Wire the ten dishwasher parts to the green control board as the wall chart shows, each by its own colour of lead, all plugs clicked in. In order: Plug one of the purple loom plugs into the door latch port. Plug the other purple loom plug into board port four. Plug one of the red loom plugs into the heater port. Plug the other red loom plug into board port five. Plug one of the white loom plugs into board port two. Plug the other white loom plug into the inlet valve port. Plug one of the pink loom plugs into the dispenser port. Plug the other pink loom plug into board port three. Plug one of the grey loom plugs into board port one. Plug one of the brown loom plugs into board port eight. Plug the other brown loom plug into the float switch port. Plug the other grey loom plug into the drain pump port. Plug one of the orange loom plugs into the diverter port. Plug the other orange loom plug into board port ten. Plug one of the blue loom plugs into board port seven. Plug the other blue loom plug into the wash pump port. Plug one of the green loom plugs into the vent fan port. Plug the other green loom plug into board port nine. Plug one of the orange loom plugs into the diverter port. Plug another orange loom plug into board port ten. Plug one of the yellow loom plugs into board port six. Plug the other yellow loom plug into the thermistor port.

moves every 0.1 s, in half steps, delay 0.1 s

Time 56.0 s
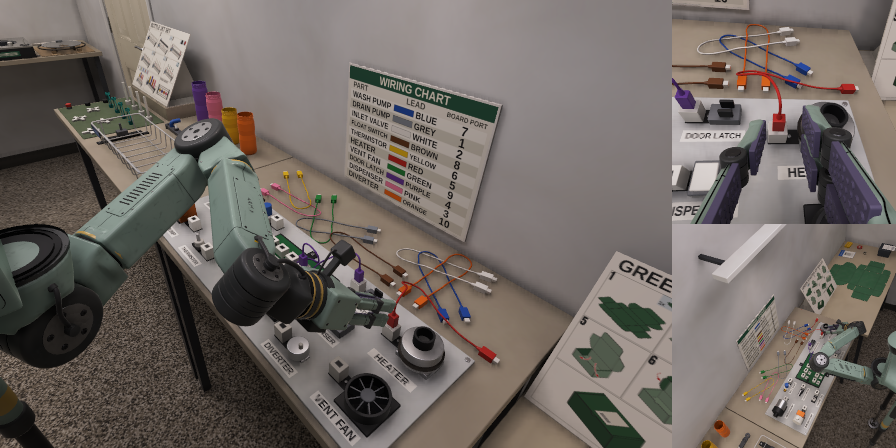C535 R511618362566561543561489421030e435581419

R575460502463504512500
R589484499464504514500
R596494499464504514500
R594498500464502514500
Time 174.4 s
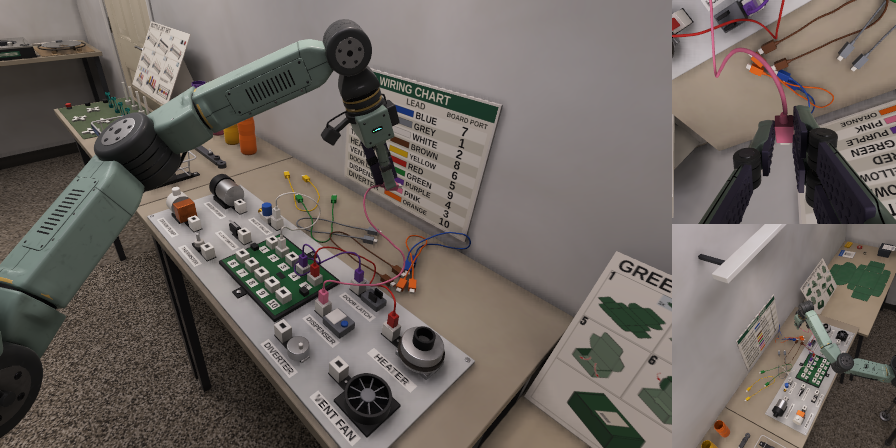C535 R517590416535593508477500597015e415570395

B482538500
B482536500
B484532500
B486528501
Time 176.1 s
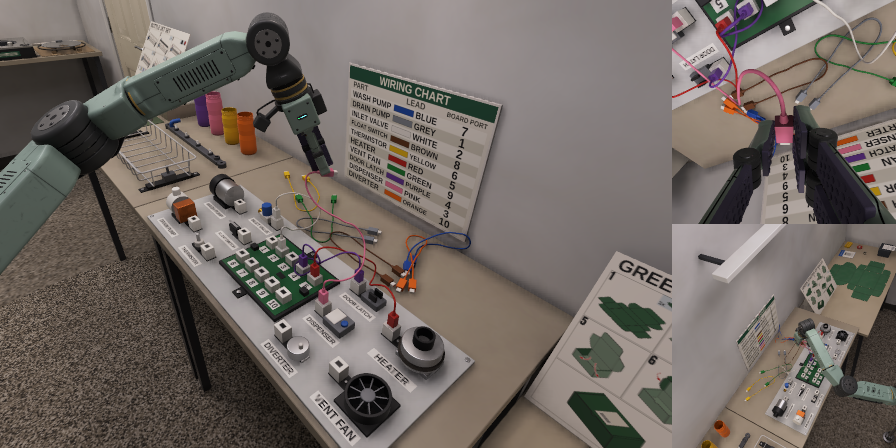C535 R488590428535593508477500597015e386570407

R500500500461398490500
R500498500463396491500
R500498500460398491500
R500500500460398491500
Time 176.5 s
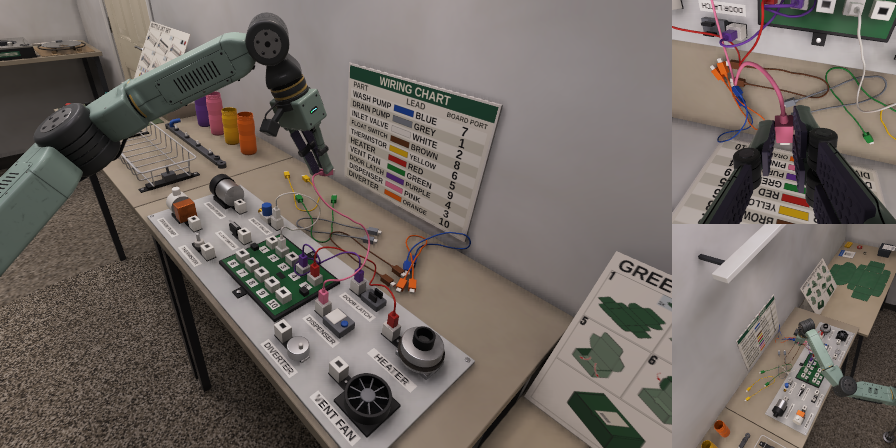C535 R488590428535593509420525554015e387571407

R500500500460398491500
R500500500463398491500
R500500500463398491500
R500500500460396491500e503506503
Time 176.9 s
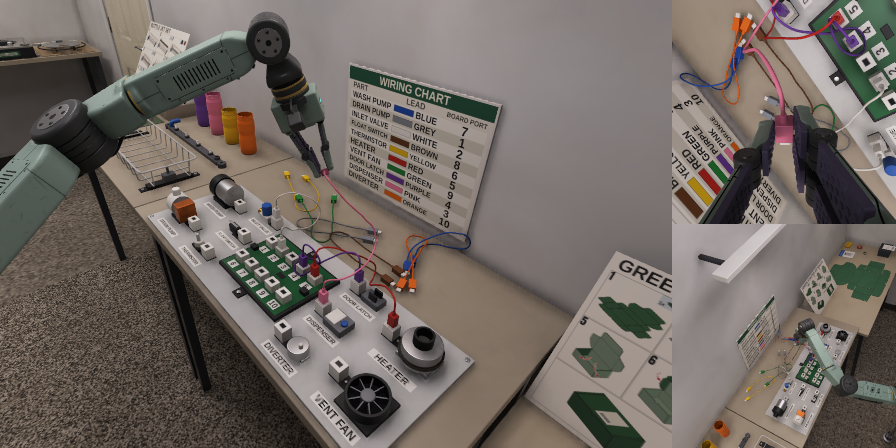C535 R488590428535593509409536480015e386569406

R500500500460396491500e506516505
R500500500460396491500
R500500500463396491500
R498498499461396490500
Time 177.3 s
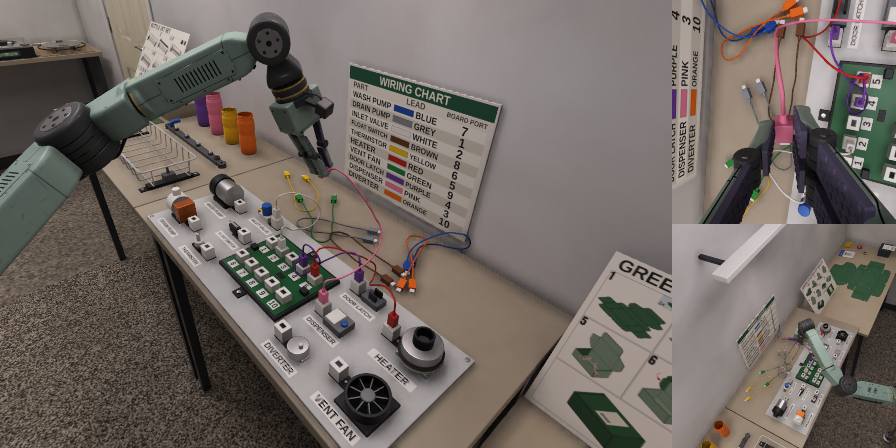C535 R488590428535593508451526417015e387570407

R500500500461396490500
R496502499464402490500
R474502485480428483500e448512523
R447502469503458476500e399524539
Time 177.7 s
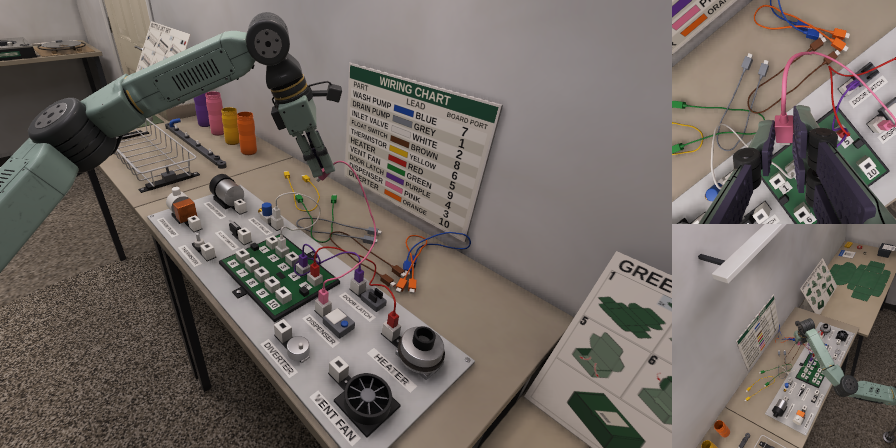C535 R488590428535593509512505401015e385569407

R434512463514474469500
R438528461515478471500
R454552470515478471500
R468568479514480469500
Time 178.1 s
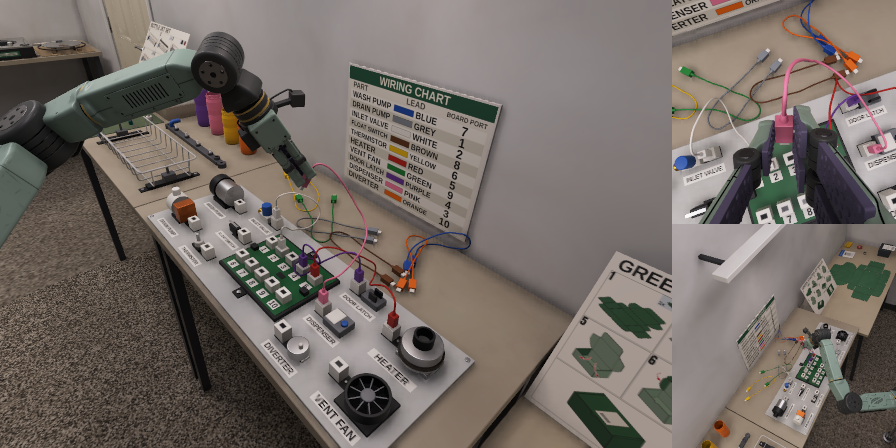C535 R477592421549584525537506407015e363573413

R479576487511480470500
R485580490512480468500
R488580489513482467500
R489578491512484468500
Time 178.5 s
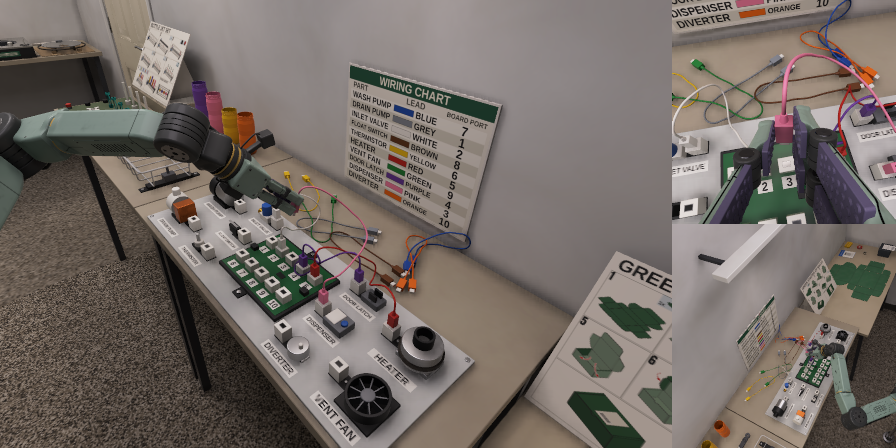C535 R471609417562566543554504416015e346583416

R487586491511484470500e485562511
R488588489510488474500e491566511
R491562492506492484500
hold
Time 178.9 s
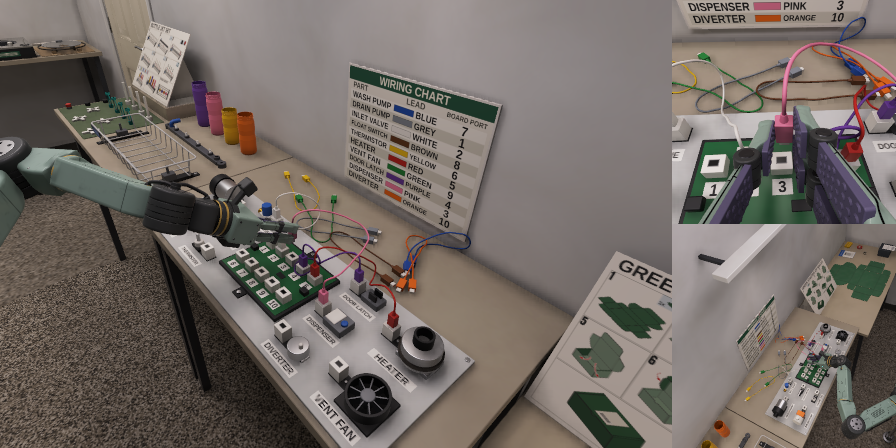C535 R469627415569549553562499421015e343595418

hold
hold
hold
hold
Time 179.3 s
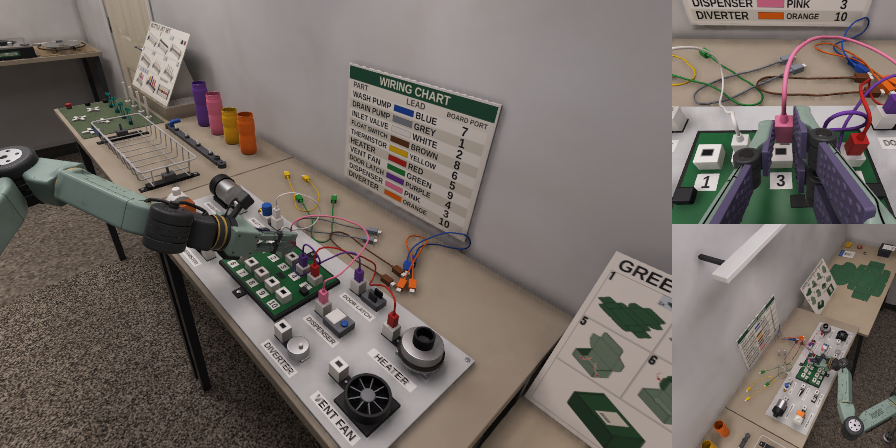C535 R469628415569548554563498422015e344595418

R502498501
hold
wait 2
R499514502
R499528504
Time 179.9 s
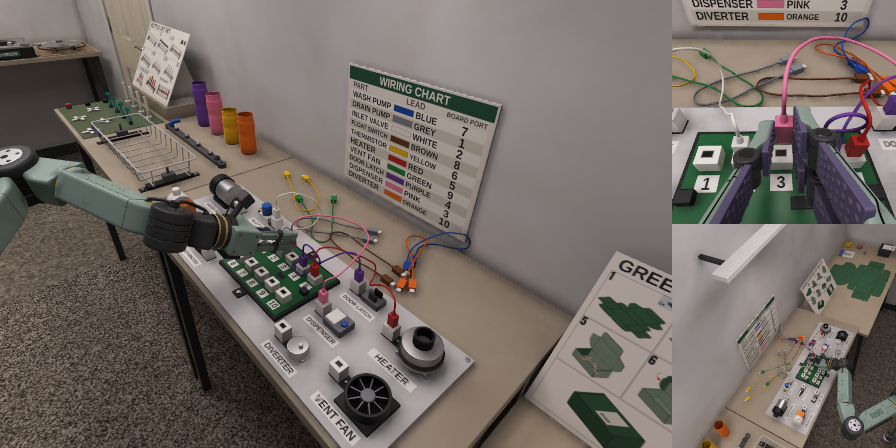C535 R469627415569548554563498422015e344595418

R499530504501500498500
R499518502
R498512499
R500510500
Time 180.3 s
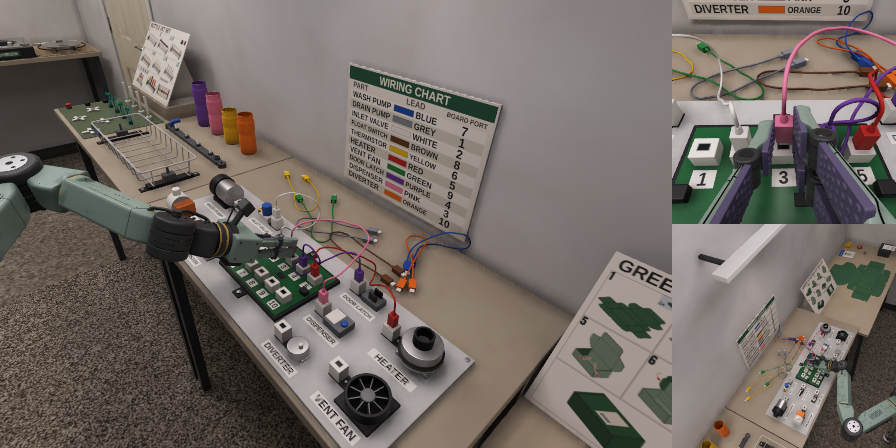C535 R469632416569547555562499422015e344599419

R502512501499500502500
R502514501
R502522501498500506500
R504528501495500509500e509498502
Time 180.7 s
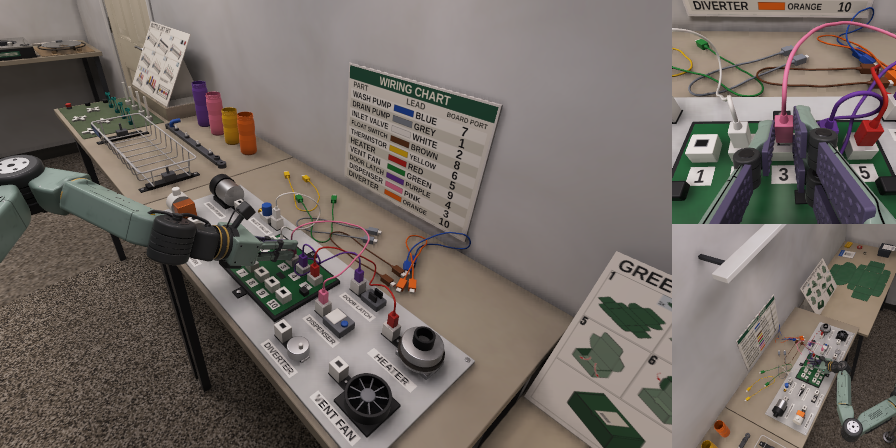C535 R469634416569547555562499422015e344600419

R504526501e510494501
hold
hold
hold
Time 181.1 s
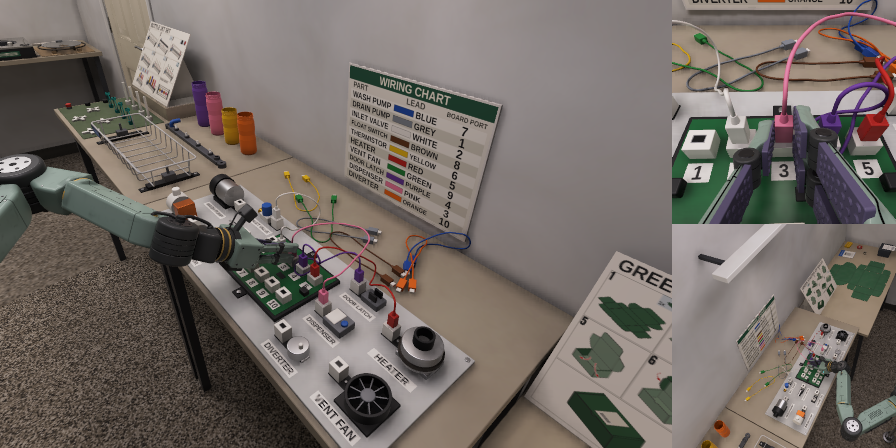C535 R469636416568549554563500422015e345600419

R502508501495500503510
R502502501495500503511
R503498503
hold
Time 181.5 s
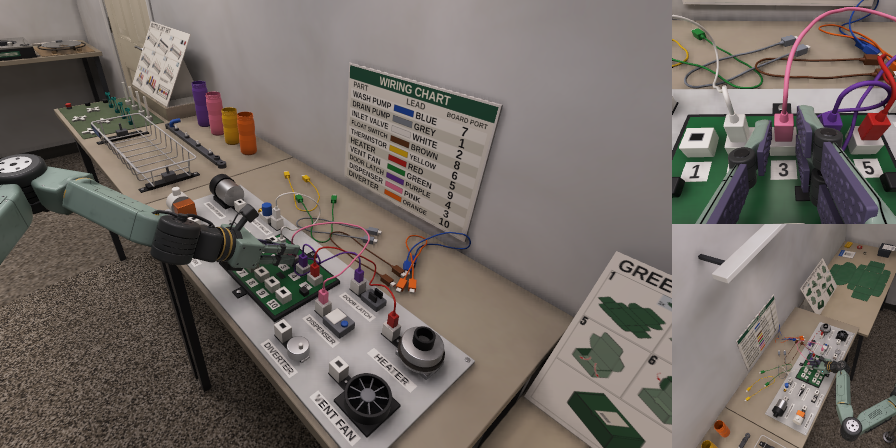C535 R469636416568551553563499422024e345600419

hold
R495496496
R470478476
R446454458498500499504e457466489
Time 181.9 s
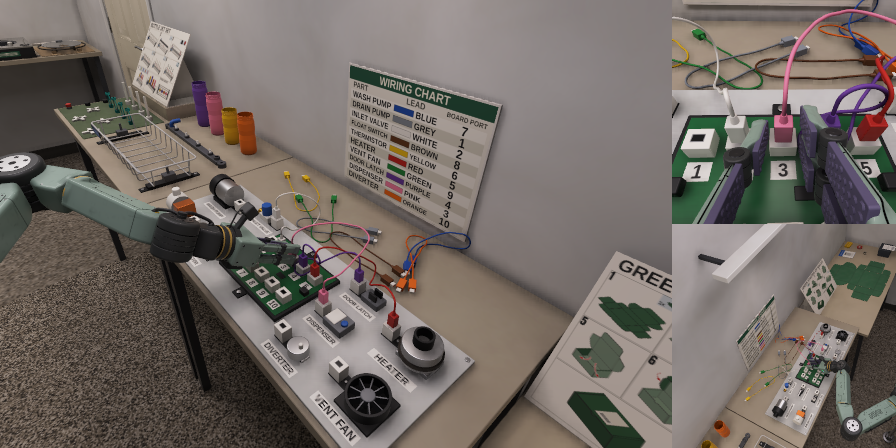C535 R467634415567551553563499422026e343598418

R452420466486498498500
R481398488470496498500
R500386503462494498500
R503382505459492498500
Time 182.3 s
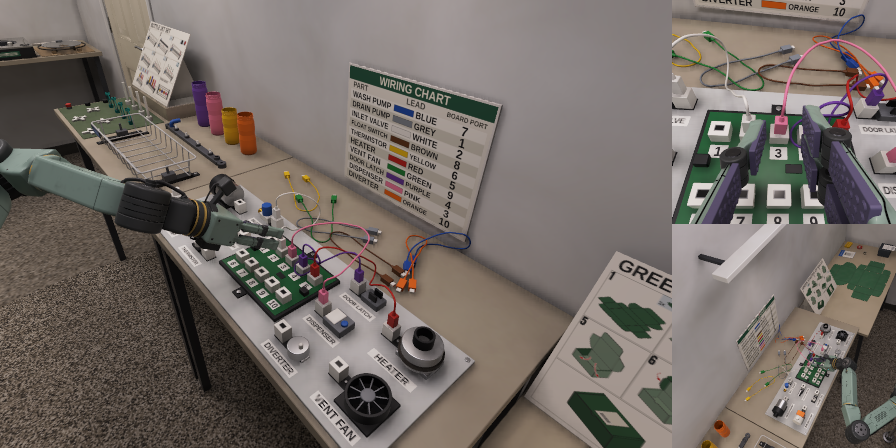C535 R461616411567559546564484425030e337589416

R505382510459492498500
R513392519460492500500
R533422545462490501500
R553456573460488503500
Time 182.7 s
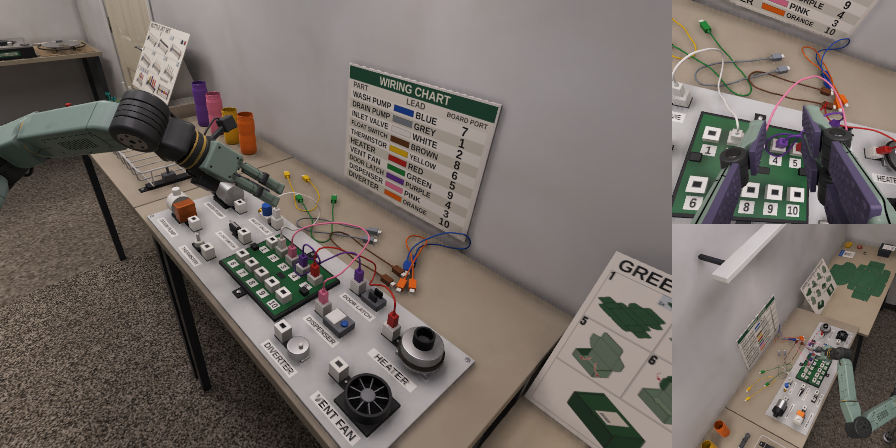C535 R463595414565568533568466435030e339584415

R563486592460488503500
R566496598462488504500
R564498596463486505500
R561500588468486506500
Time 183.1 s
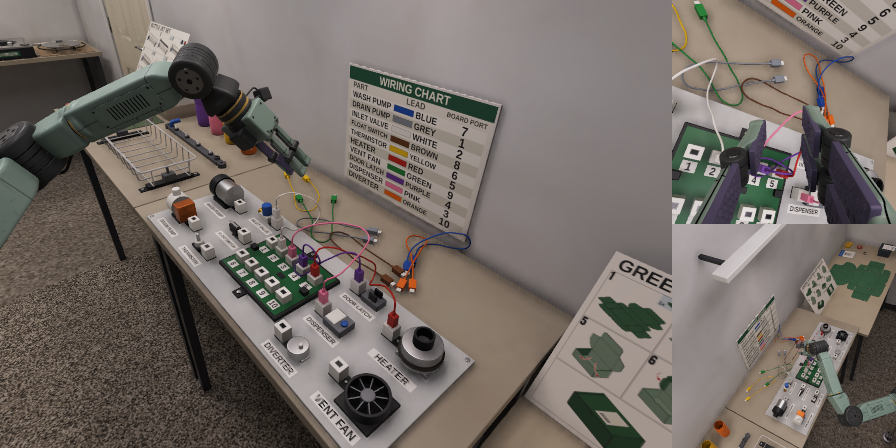C535 R476592432561578517574452453030e355583417

R539502558480490504500
R514502523
R502500504
hold
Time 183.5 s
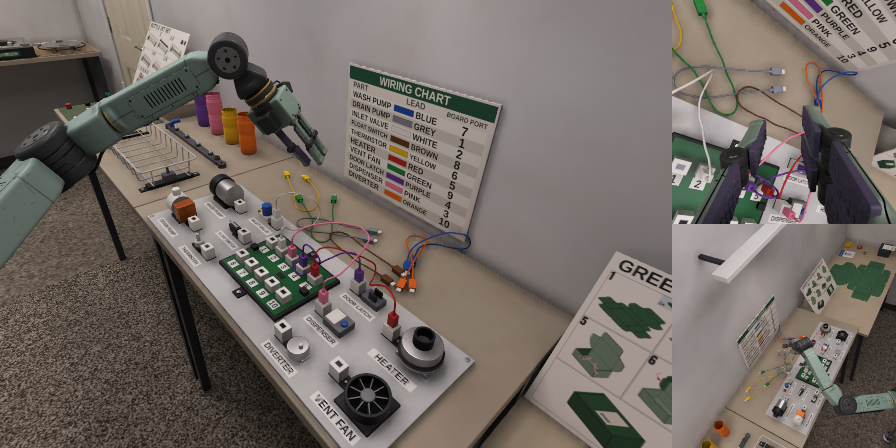C535 R482591442558581510577449463030e368582416

hold
hold
hold
R500502500
hold
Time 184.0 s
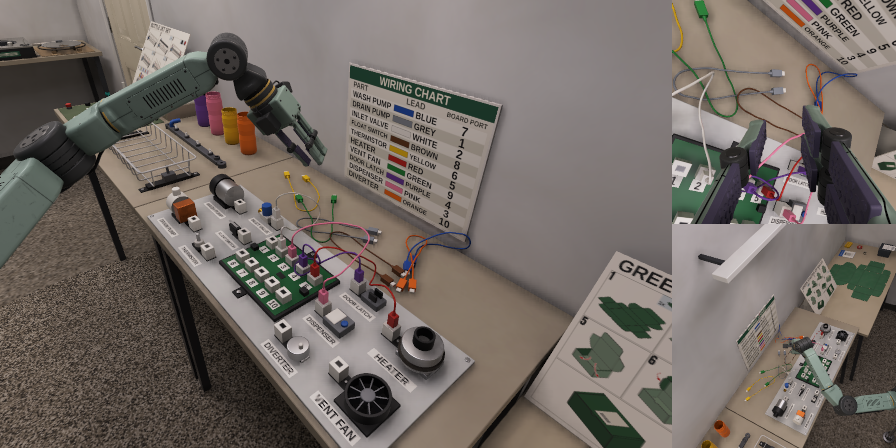C535 R482592442558581511578449463030e368583416

hold
hold
B500499500
B503494500
B508486500
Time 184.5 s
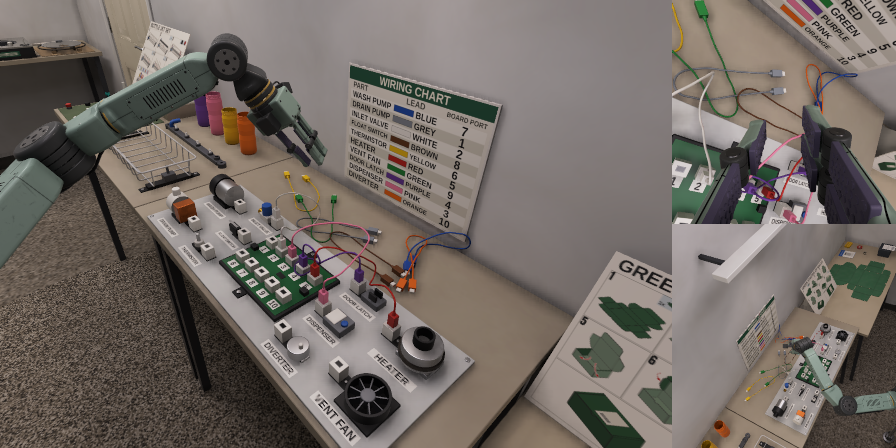C535 R483592442558581511577449463030e369583416

B514476500
R503502500500500500500 B518469500
B520465500
B520465500
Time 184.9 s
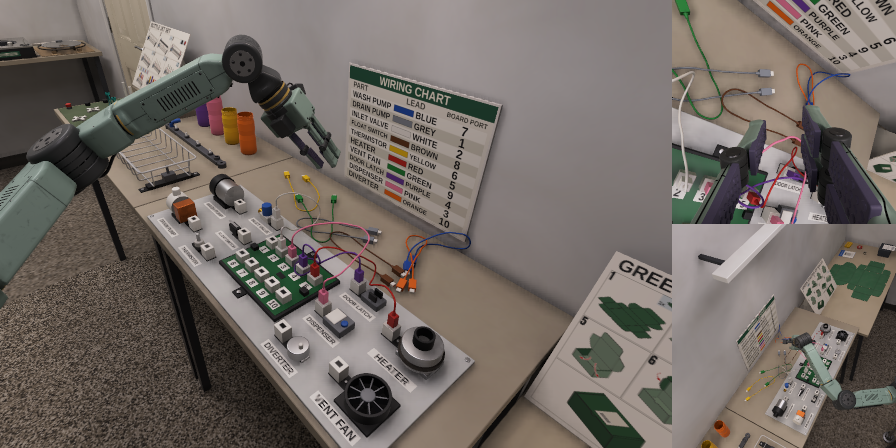C535 R492592439558580511577449463030e377583413

B518469500
B514477500
B508487500
hold
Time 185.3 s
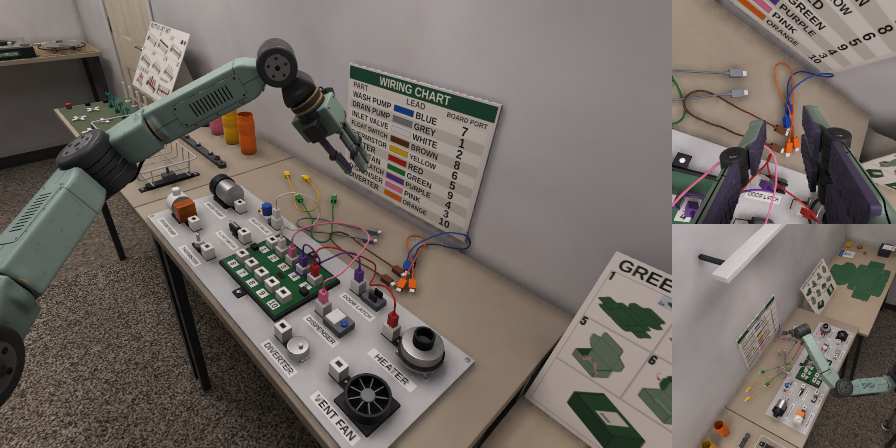C535 R506592434558580511577449463030e391583408

hold
hold
R501502498
hold
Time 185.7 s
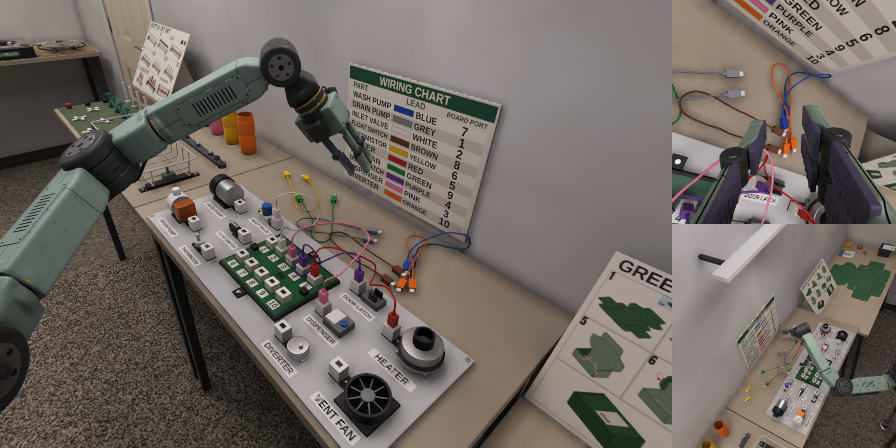C535 R506592434558580511577449463030e392583408

hold
hold
R519526527486494504500
R536556553471488509500
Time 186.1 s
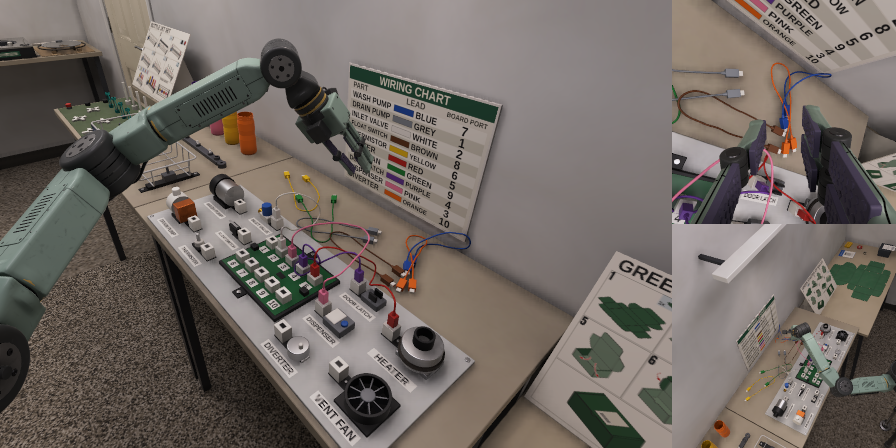C535 R508593435558581509578448465030e394583408

R536590550464484511500
R522604530464484511500
R513612519465482512500
R511612518467482513500
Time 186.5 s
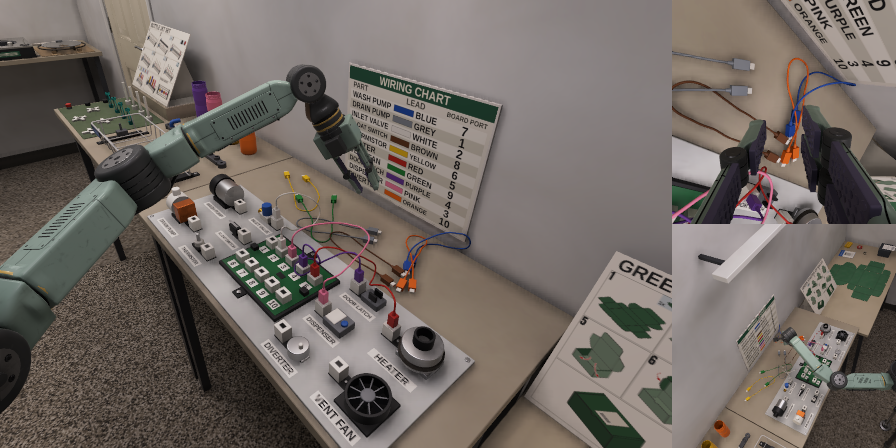C535 R513613443551586493585449488030e407591407

R512614516472486513500
R511604515477484511500
R505568510471462512500
R502524504465438512500
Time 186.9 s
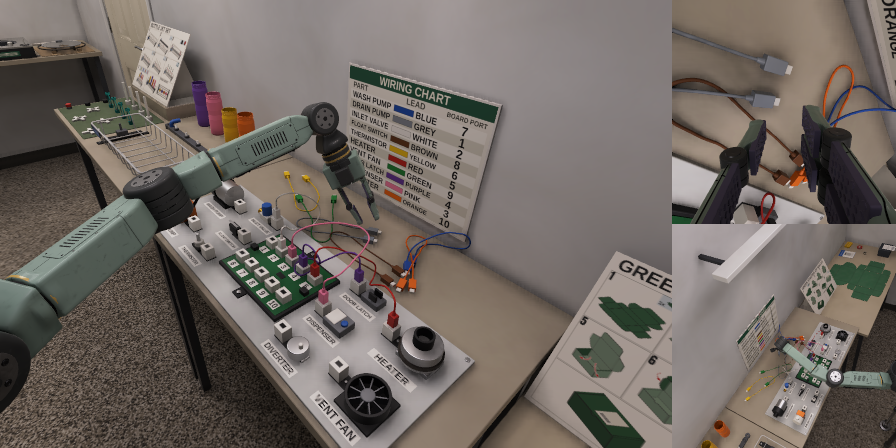C535 R515634446545587483589456513030e416600405

R499500502464424514500
R500498500461422514500
R500500500461422514500
R500500500461422514500
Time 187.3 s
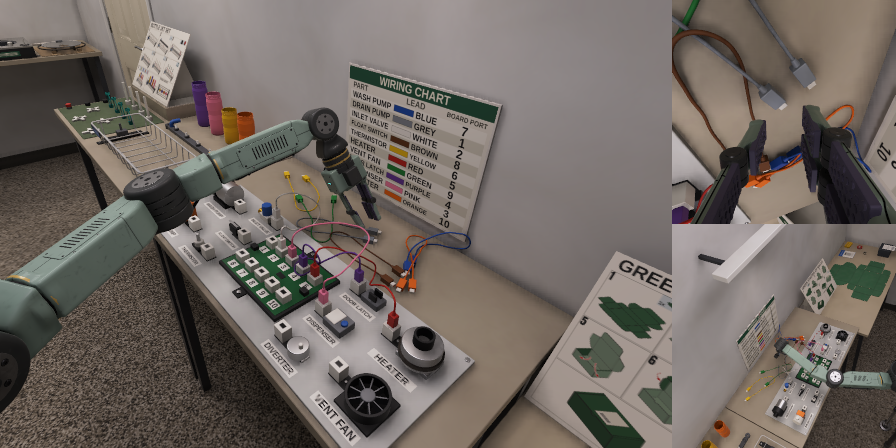C535 R515634446546587484574472561030e415599405

R500498500461422514500
R500498500464428511500
R500500500475452507500
hold
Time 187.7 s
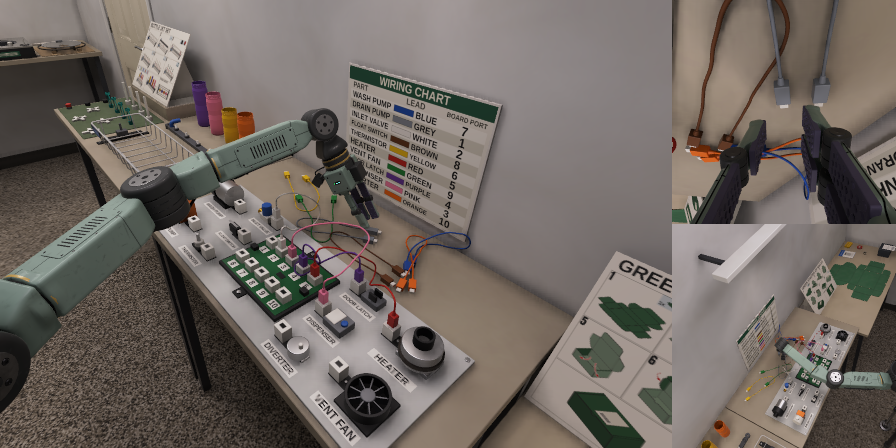C535 R515634446547587485532499595030e413598406

hold
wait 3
R500498500
hold
hold
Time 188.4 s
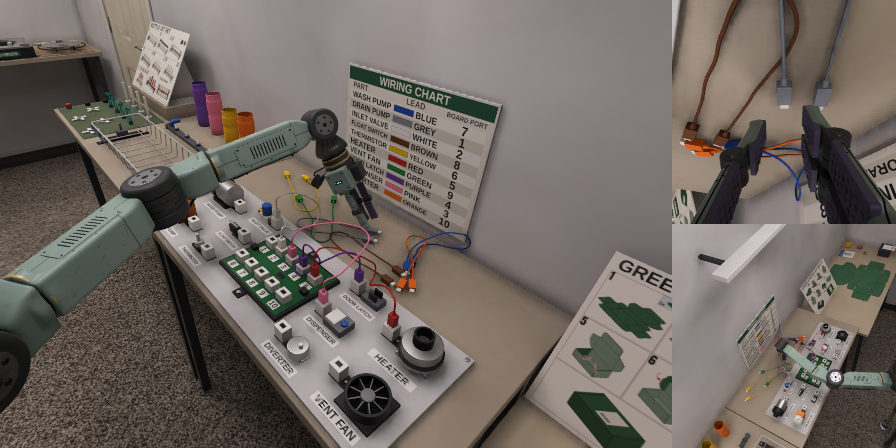C535 R515634446547587485531500595030e413598406

hold
R500534500502498501500
R500564500502498504500
R500568500
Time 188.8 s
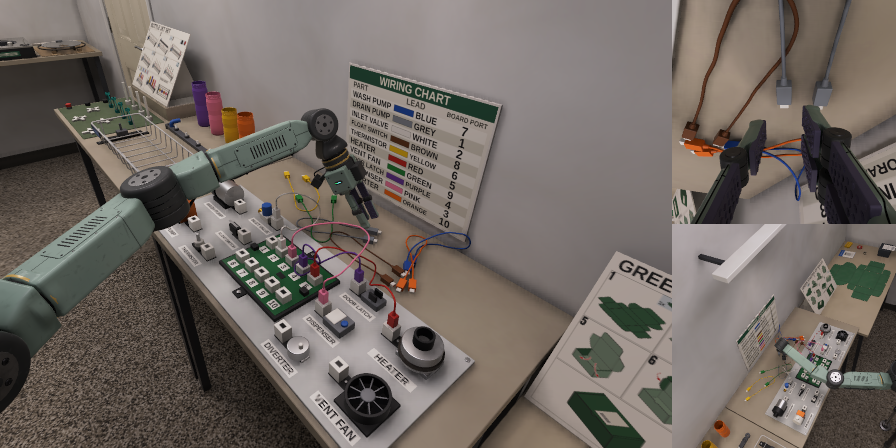C535 R515635446546587486531499595030e413599406

R503544500
R500522500
R500510500500498500500
hold
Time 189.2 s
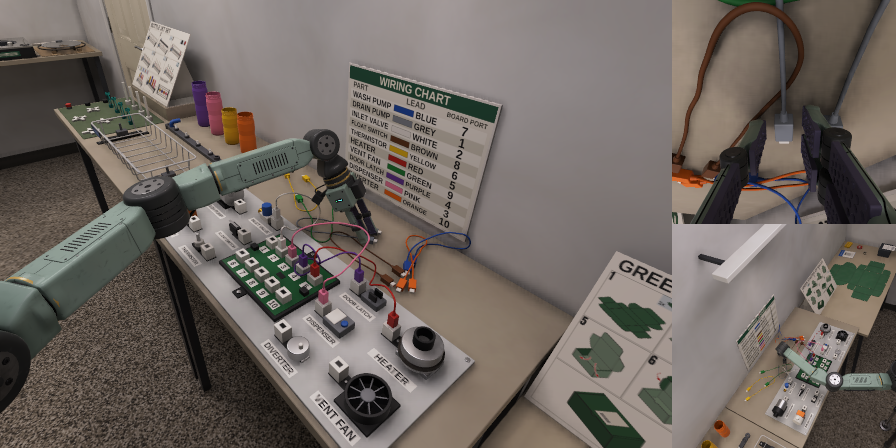C535 R515645446545588486530499595030e412604407

R500504500499500502470
hold
hold
hold
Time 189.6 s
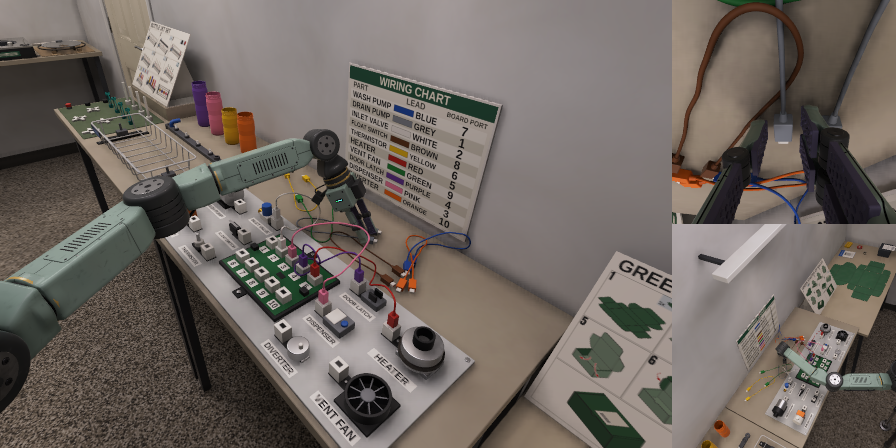C535 R515645446545588486530500595021e412604407

hold
hold
R501498498500500503500
R501464498504500514500
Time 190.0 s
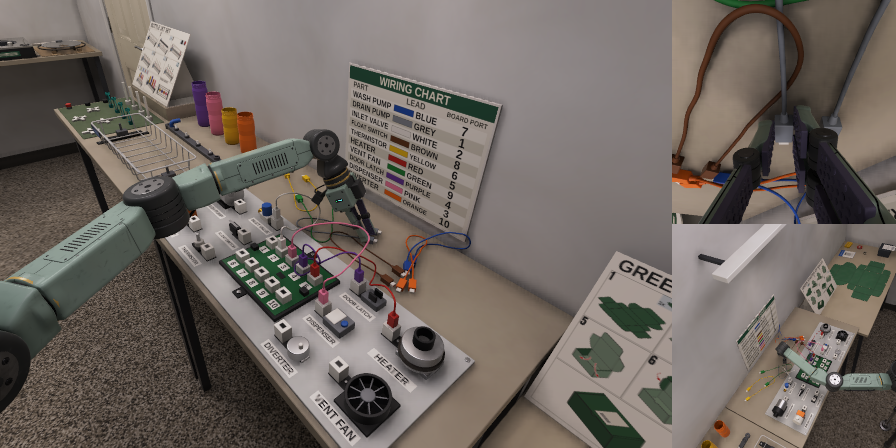C535 R515645446545588486530500595015e412604407

R504432498507500522500
R503438497507500517500
R503472497
hold
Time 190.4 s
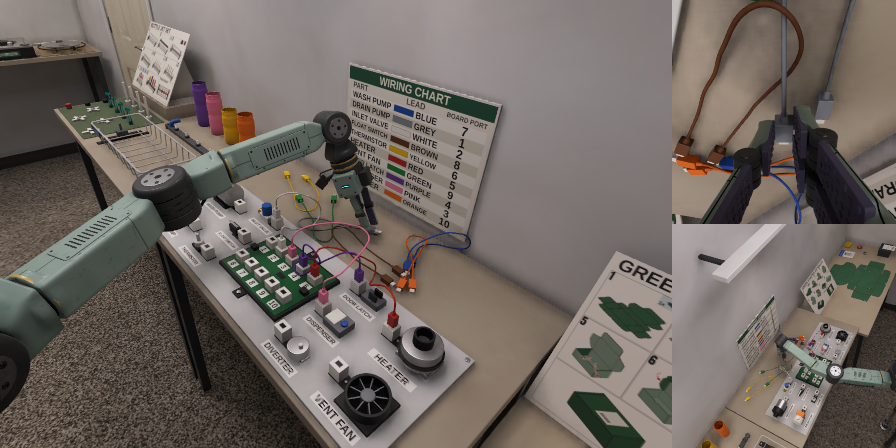C535 R516636446535593489530500595015e421595402

hold
hold
R500498500513534498500
R499500502525568493500
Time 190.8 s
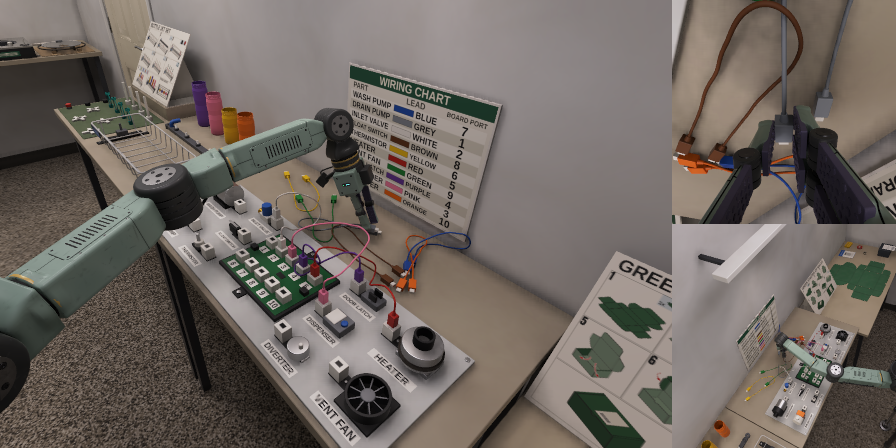C535 R516636446535593489531499595015e421595402

R500500500532586491500
R500500500533584489500
R500500500533588489500
R500500500533588489500
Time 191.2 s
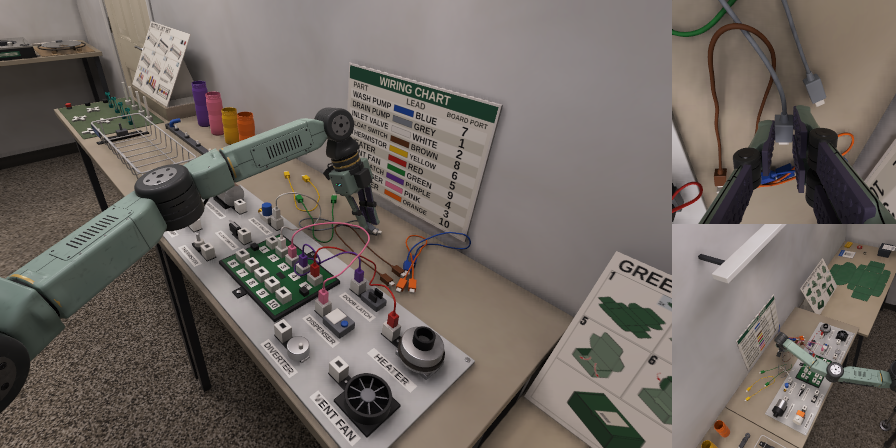C535 R516636446535593490573480566015e421595402

R500500500532588491500
R500500500533586489500
R500500500533584489500
R501492498533582489500
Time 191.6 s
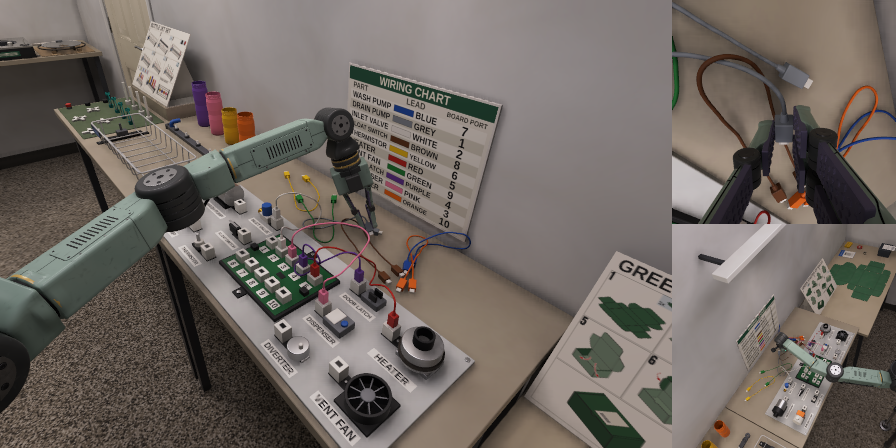C535 R516636446535593490594466505015e421596402

R501454490532556488500
R502412480533530484500e439474521
R501388474534512479500
R504388474533510481500
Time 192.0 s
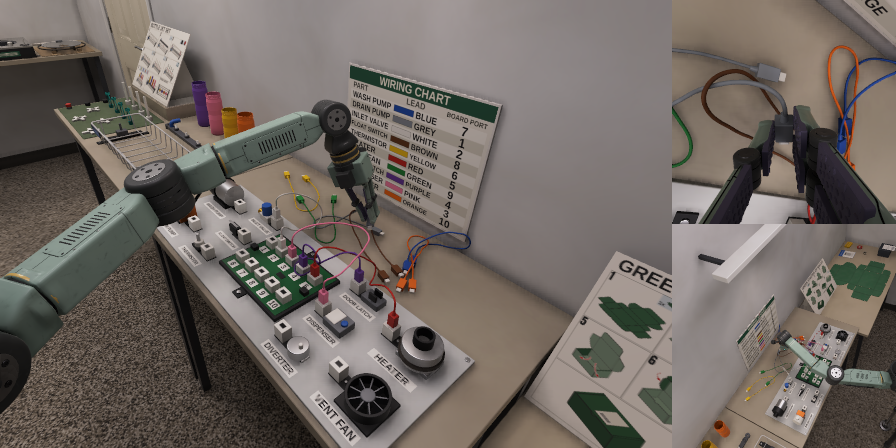C535 R516624443541591499582463457015e411592406

R507388474534510482500
R505388473534508482500
R504390474534508485500
R504390474534508485500
